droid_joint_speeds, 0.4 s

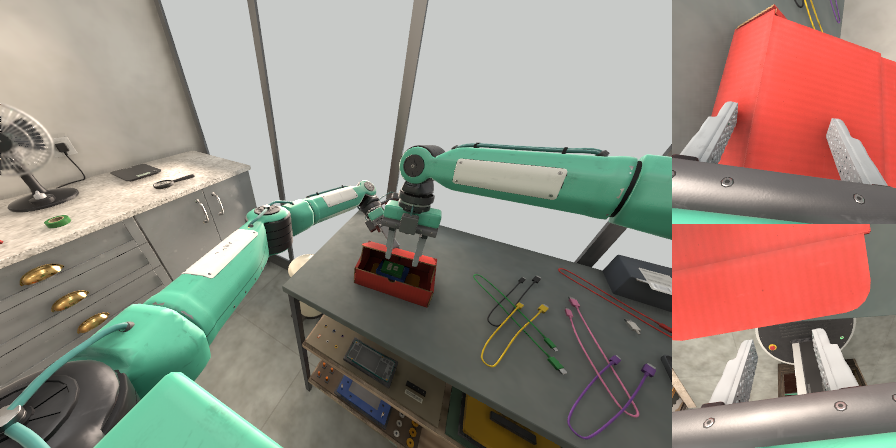R joints 111 6 -104 81 123 -87 69, 548 69 192, -20 -1 -98, 2 -100 0, 50. L joints 81 20 -86 40 142 -98 -48, 708 109 88, -47 -72 -51, -71 -3 70, 80. Torso joints 557. Base. Camera 136 39 546, 74 36 -57, 44 -90 0

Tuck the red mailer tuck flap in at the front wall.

[-0.10, -0.17, 0.04, -0.32, 0.13, -0.17, -0.11, 0.55, 0.00, 0.00, 0.00, 0.01, 0.00, 0.01, 0.00, 0.27, 0.001, 0.000, 0.000, 0.000]
